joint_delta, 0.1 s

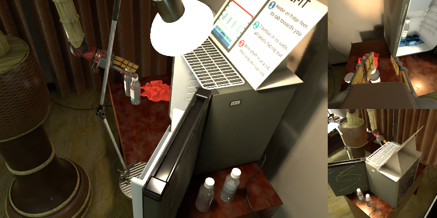R joints 12 10 82 81 20 -54 -3, 585 -201 1007, 74 -45 -50, -52 -86 1, 56. Torso joints 452. Base. Camera 29 -1134 1780, 46 56 -69, 80 -60 5

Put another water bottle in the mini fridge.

R395497503509640484491500 T499 B500500500
